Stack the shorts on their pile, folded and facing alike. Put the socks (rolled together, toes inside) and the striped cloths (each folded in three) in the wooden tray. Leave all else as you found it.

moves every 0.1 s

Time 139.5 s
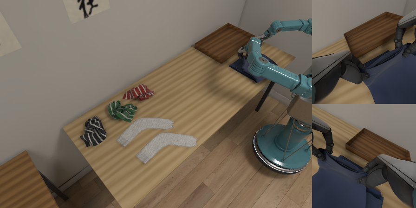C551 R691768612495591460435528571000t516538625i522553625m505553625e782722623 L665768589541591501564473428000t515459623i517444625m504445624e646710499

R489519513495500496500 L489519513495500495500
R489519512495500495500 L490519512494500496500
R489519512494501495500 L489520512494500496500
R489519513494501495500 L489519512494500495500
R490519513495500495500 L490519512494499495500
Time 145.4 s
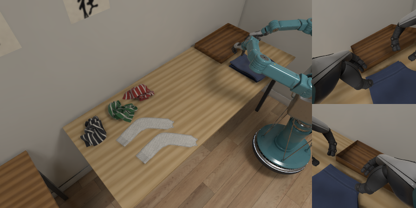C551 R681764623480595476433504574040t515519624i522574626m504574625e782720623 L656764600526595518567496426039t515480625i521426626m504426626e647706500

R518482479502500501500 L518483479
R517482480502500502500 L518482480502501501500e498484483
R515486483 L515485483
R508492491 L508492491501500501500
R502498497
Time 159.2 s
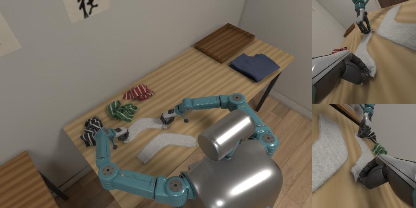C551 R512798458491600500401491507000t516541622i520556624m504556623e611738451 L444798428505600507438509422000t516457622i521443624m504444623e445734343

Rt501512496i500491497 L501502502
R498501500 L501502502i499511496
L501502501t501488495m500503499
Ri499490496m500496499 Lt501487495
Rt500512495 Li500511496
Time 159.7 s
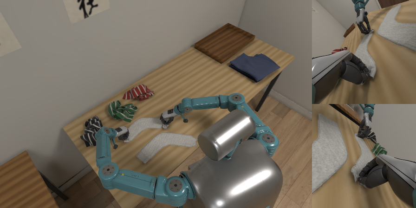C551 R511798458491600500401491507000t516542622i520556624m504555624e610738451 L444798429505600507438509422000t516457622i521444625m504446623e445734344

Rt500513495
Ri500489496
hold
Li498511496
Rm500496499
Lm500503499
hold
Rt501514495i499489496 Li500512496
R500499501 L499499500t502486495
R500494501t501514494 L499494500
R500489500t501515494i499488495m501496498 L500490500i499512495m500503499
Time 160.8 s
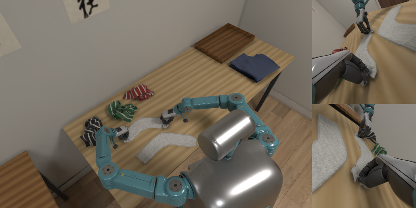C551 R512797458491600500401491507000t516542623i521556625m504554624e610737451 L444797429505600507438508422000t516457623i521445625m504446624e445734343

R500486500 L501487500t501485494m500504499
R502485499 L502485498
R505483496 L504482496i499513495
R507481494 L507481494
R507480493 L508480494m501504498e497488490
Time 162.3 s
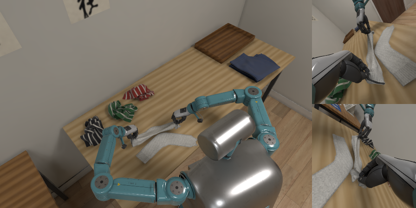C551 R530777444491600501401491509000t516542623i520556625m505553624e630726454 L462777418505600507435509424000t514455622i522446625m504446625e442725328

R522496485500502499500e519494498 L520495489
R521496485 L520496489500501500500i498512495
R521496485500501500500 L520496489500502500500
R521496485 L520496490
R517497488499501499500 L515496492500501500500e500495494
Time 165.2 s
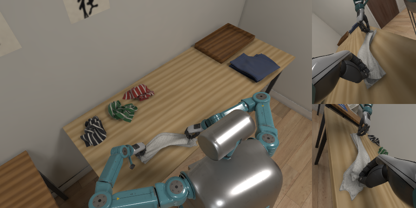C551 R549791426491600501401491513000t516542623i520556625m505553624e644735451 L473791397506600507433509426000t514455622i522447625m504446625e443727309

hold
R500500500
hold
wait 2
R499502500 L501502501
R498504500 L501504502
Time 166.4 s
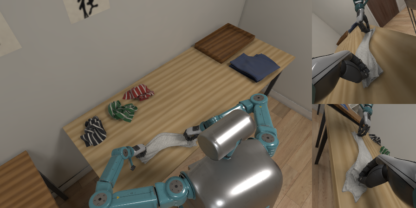C551 R547795425491600501401491513000t516542623i520556625m505553624e642738451 L473795397506600507433509426000t514455622i522447625m504446625e443728311

hold
L500500500
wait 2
R501500500t501513495i500489496m500497499 Lt503489495i499511495
R502500500t500505498i501495498m500501500 L499500499t503497499i499505498m501502499
R502500500t499495501i501501500m499505501 Lt502506502i499498500m500498500
R502500499t499493501i501503500m499506501 L499500499t502509502i499496500m500496500
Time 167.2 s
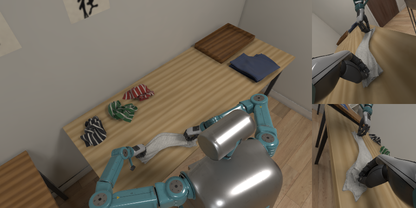C551 R548795425491600501401491513000t516541623i521555625m504555624e643738450 L473795397506600507433509426000t513456622i522446625m504445625e443728311

R503500499t499489502i500507501m500508502 L499500499t502511502i499495500m500495500
R503500500t499494501i500505501m500504501 L499500499m500497500
R503500500t500493500i500506500m500505500 L499500499t500505500i500496500m500497500
R502500499t500498500i500502500m500501500 L499500499m500497500
R502500499t500495500i500505500m500505500 L499500499t500502500i500497500
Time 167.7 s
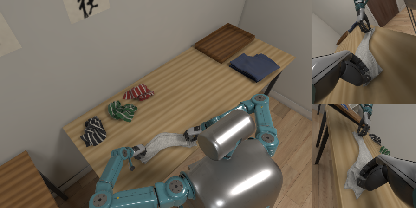C551 R549795425491600501401491513017t515531624i521563625m504563625e644738450 L472795397506600507433509426012t515467624i521440625m504440625e443728310

R503499500t500498500i500502500m500502500 L499500499t500503500i500497500m500497500
R503499500t500494500i500506500m500506500 L499500499
R503500500t500498500i500502500m500502500 L499500499t500503500i500497500m500497500
Rt500494500i500506500m500506500 L499500499
R502500499t500498500i500502500m500502500 L499500499t500503500i500497500m500497500
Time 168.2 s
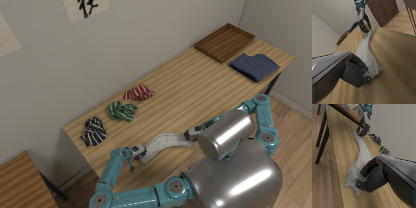C551 R551795425491600501401491513028t515526624i521568625m504568625e646738450 L472795396506600507433509426020t515470624i521436625m504436625e443728310

R503500499t500494500i500506500m500506500 L499500499
R503499500t500498500i500501500m500502500 L499499499t500503500i500497500m500497500
R502493500t500495500i500504500m500504500 L499493499t500503500i500497500m500496500
R500487500t500498500i500501500m500502500 L499487499t500503500
R500484500t501496500i500503500m500503500 L499484499t500505500i500496500m500496500
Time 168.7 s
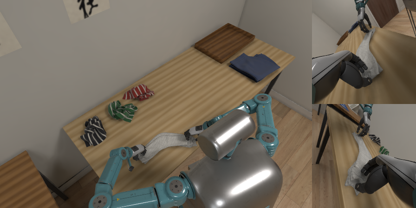C551 R552793425491600501401491513039t515520624i521574625m504574625e647736450 L471793396505600507433509426028t515474624i521432625m504431625e444728308

R500484500t501498500 L499484499t500503500
R500484500t500497500i500503500m500502500 L500484499t500505500i500495500m500495500
R500484500t500498500m500502500 L500484499t500503500i500497500m500497500
R500484500e499487501 L499484499t500506500i500494500m500494500
R500485500e499487501 L499485500m500496500
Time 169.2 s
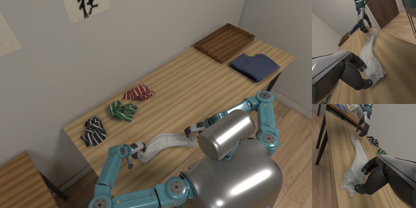C551 R552784425491600501401491513045t515517624i521577625m504577625e647731450 L471784395506600507433509426040t515480624i521426625m504426625e444726306

R499491500 L499491500i500497500
hold
R500500500 L500500500
hold
hold
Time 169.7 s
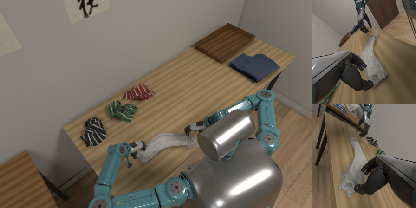C551 R552782424491600501401491513045t515517624i521577625m504577625e647729450 L471782395506600507433509426046t515483624i521423625m504423625e444726306

R484503502500500498500 L511503509499495501500
R469505503500500497500 L521506518497489502500
R462507504499500496500 L525507523497487502500e495495526
R462507504499499496500 L526506523497487502500e496495531
R462506504500499497500 L526506523497487502500
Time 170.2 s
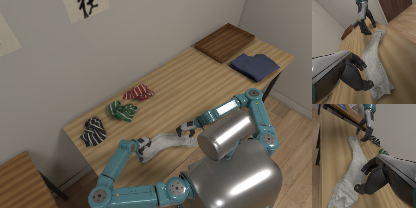C551 R538784426497600500401497512045t515517624i521577625m504577625e630730454 L480784403502600503446503416046t515483624i521423625m504423625e442725316

R465507503500500497500 L524508521497487502500
R478512502500500498500 L515512513
R492516501e491507499 L506516505500497500500
R500518500e499509499 L501518500
R501518499e500510499 L500518499
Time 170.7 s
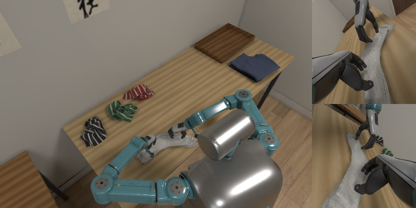C551 R528791426500600500401500512045t515517624i521577625m504577625e619732453 L487791409500600500456500410046t515483624i521423625m504423625e442726326

R500514500 L499513500
R500508501 L500508500
R500505500 L500505500
R500504500 L500505499
R500503500
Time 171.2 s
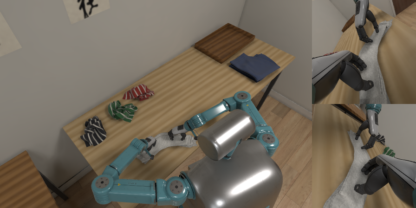C551 R528796426500600500401500512045t515517624i521577625m504577625e618735453 L487796409500600500456500410046t515483624i521423625m504423625e442728327

hold
hold
hold
R500500503500503500500 L499500507500502500500
R501500505500505500500 L498500513500505500500
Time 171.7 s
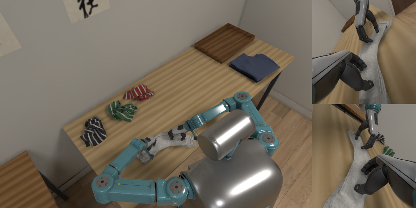C551 R528796427500600500401500514045t515517624i521577625m504577625e619736453 L487796411500600500455500411046t515483624i521423625m504423625e442728328

R502500506500506500500 L498500515500506500500
R502500506500506500500 L499500515500506500500
R502500505500506500500 L499500514500506500500
R502500505500506500500 L500500514500506500500
R503500505500506500500 L500500514500506500500e503497516
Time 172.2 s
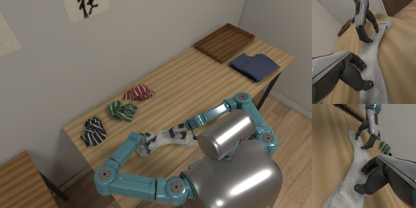C551 R529796430500600500403500525045t515517624i521577625m504577625e620737453 L486796418500600500445500417046t515483624i521423625m504423625e443728336

R503500504500506500500 L501500514500506500500
R504500504500506500500 L502500513500506500500
R504500504500506500500 L502501513500506500500
R505500504500506500500 L502500513500506500500
R505500503500506500500 L503500512500506500500
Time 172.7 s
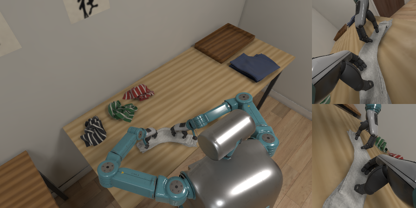C551 R531796432500600500407500536045t515517624i521577625m504577625e621738452 L487796425500600499436500423046t515483624i521423625m504423625e444728344

R505500503500506500500 L504500512501506500500
R505500502500506500500 L505500512501506500500
R506500502500506500500 L505500512500506500500
R506500502500506500500 L506500511500506500500
R506500502500506500500 L506500511500506500500
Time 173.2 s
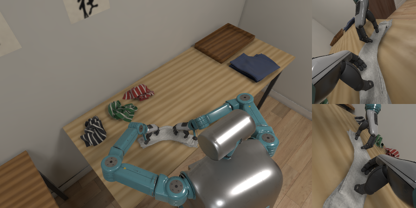C551 R534796433500600500411500546045t515517624i521577625m504577625e623739452 L490796432500600500428500431046t515483624i521423625m504423625e447730351

R507500501500506500500 L507500511500506500500
R508500501500506500500 L507500511500506501500
R507500501500506500500 L508500510500506501500
R507500500500506499500 L509500510500506500500
R508501500500506499500e502499500 L509500509500506499500
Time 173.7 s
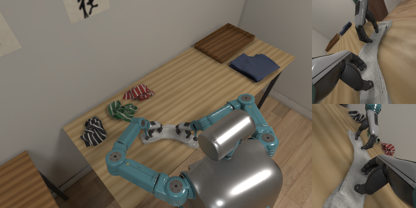C551 R538796434500600500417500555045t515517624i521577625m504577625e625740452 L494796437500600500420500439046t515483624i521423625m504423625e450732358

R509501499500506500500e503499500 L509500509500506500500
R509500499500506500500 L510500508500506500500
R509500499500506500500 L511500508500506500500e508500513
R510500499500506500500 L511500508500506500500e508499513
R510500498500506500500 L512500508501506500500
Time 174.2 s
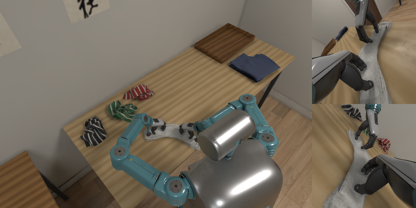C551 R543796433500600500424500564045t515517624i521577625m504577625e627740452 L499796441500600500414500449046t515483624i521423625m504423625e454733365

R510500498500506500500 L513500507501506500500
R510500498500506500500 L512500507500506500500
R511500497500506499500 L513500506500506500500
R511500497500506499500 L514500506500506500500
R511500496500506500500 L513500505500505500500
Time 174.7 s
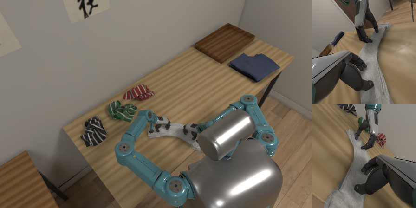C551 R549796432500600500431500572045t515517624i521577625m504577625e629742452 L506796445500600500409500459046t515483624i521423625m504423625e459734371

L509500503500503500500
hold
R500500500
hold
hold
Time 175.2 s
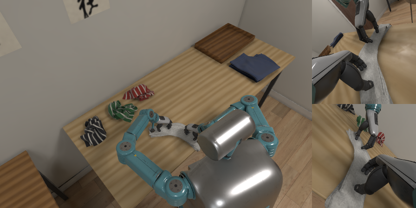C551 R550796432500600500433500574045t515517624i521577625m504577625e630742452 L508796445500600500408500460046t515483624i521423625m504423625e460735373

hold
hold
hold
hold
hold
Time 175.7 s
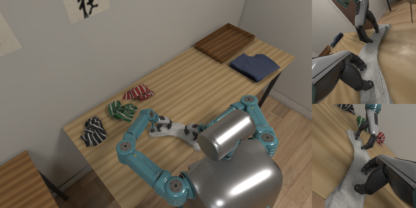C551 R550796432500600500433500574045t515517624i521577625m504577625e630742452 L507796445500600500408500460046t515483624i521423625m504423625e460735373

R502500498 L502500498
R504500495 L505500495
R506501493 L506500494
R506499494 L505499494
R504493497 L503493497
